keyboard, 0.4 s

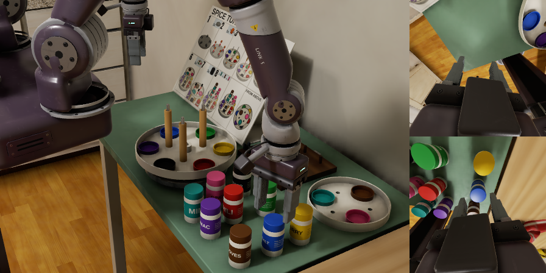R 135 597 804, -1 100 1, 76 1 -65, 55. L -181 503 1367, 0 100 0, -8 0 -100, 60. Base. Camera 704, 0 48 88, 100 0 0

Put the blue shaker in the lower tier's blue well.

R> f2
